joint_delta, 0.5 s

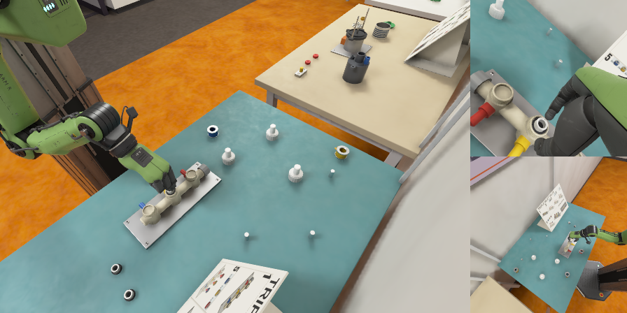R joints -7 9 126 -82 15, 427 -207 86, 0 0 -100, 98 -19 0, 16, tips 15 25 124, 15 69 125, 6 44 73, -10 40 66. Torso joints 814. Base. Camera 741 -488 641, -22 59 -77, 95 31 -4

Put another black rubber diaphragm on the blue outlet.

R479496501520493500t500500500i499500500m500500501r500500500 B500500500
